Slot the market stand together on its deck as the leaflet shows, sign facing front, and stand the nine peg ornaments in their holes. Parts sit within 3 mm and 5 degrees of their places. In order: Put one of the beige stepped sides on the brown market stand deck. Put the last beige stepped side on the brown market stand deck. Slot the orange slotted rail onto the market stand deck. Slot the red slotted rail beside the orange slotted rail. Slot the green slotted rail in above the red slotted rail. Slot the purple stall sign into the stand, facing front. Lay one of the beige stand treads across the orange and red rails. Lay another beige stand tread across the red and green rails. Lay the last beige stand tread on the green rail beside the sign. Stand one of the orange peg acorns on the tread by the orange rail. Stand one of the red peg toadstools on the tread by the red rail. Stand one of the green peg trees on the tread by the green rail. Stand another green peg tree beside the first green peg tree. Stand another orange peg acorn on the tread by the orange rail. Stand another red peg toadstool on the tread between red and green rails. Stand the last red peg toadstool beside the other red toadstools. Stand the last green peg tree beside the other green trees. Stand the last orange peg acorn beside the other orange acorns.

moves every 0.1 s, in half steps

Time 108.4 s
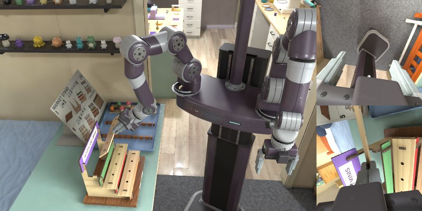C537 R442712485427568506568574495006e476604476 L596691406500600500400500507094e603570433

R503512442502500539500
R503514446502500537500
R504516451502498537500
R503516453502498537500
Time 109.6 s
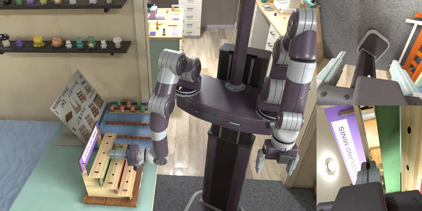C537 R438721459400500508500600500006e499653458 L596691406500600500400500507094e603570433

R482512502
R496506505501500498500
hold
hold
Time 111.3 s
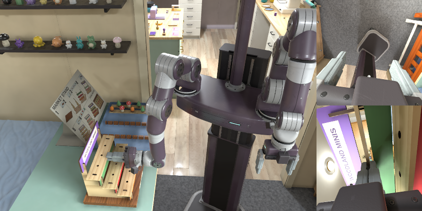C537 R436725459400500508500600501006e497658459 L596692406500600500400500507094e602570432

R501496503
R502494501
R501496503
hold
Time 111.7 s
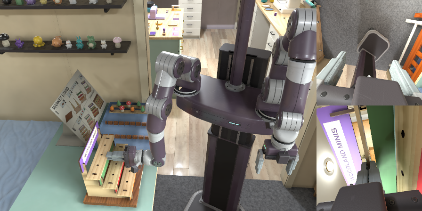C537 R436724459400501508501600500006e497656459 L596691406500600500400500507094e603570433

hold
hold
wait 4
R501502503499500497500
R503504503499500496500
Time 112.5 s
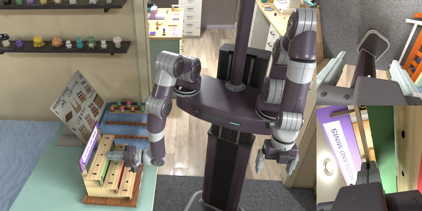C537 R436724460400502508502600500006e497656459 L596691406500600500400500507094e603570433

hold
hold
R500502500500502500500
hold
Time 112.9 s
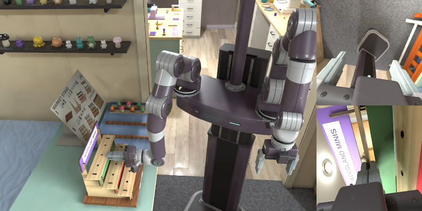C537 R436725460400503509503600500006e497655459 L596691406500600500400500507094e603570433

R501500503
hold
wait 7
R501502503
R501504503500502500500
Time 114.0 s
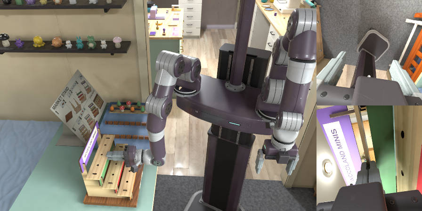C537 R436725460400503509503600500006e497655459 L596691406500600500400500507094e603570433

R501508503
R502510501
R502510501
hold
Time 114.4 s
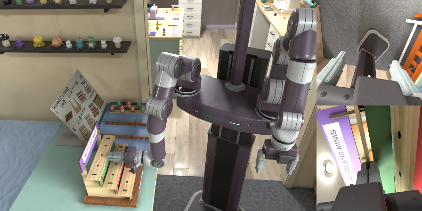C537 R436726460401502510502600501006e497657458 L596691406500600500400500507094e603570433

hold
R499504502497500497500
hold
hold
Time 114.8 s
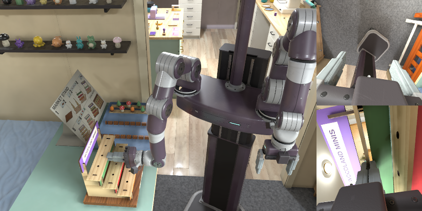C537 R436726460401503510503600501006e497657458 L596692406500600500400500507094e603570433

R499508502
R499512502
R499512502
hold
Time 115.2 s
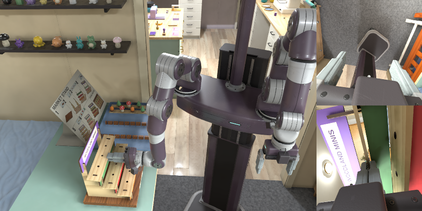C537 R436727460401502510502600501006e497658458 L596692406500600500400500507094e603570432

hold
hold
R499504502
R497502501499498497500
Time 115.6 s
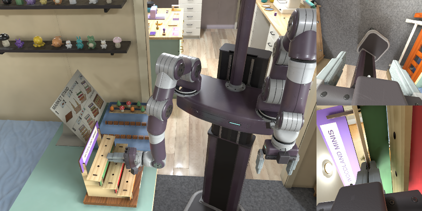C537 R436727460401502510502600501006e497658458 L596692406500600500400500507094e603570432

R497498501
R499496502
hold
hold
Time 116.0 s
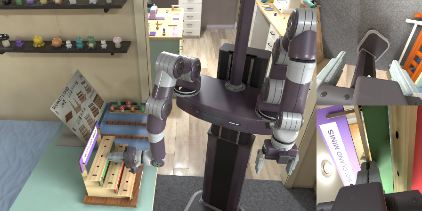C537 R436726460400503509503600500006e497656459 L596691406500600500400500507094e603570433

R501500503
hold
hold
R499508502
R501512503
